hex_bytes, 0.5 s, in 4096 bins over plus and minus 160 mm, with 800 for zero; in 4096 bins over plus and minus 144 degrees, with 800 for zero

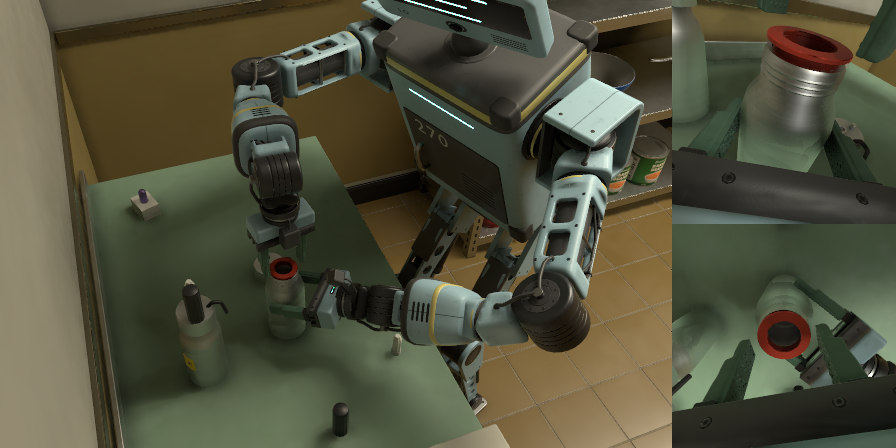R -94 901 822, -1 100 -1, 87 1 49, 61. L -95 991 823, -92 21 32, 33 0 94, 75. Base. Camera 1096, 0 70 72, 100 0 0

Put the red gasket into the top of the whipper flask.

8008037F87FB7FC800A478008008008008008006DC800800800
